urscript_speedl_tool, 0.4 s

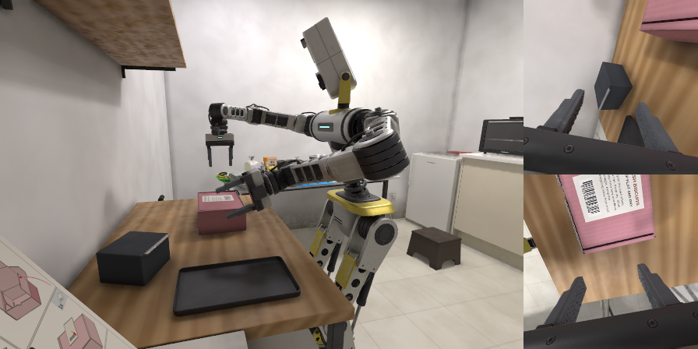R -169 159 1029, 0 100 0, -97 0 -24, 70. L -103 217 684, -91 34 -22, 33 94 8, 70. Base. Camera 1202, 0 20 98, 100 0 0

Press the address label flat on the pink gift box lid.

halt
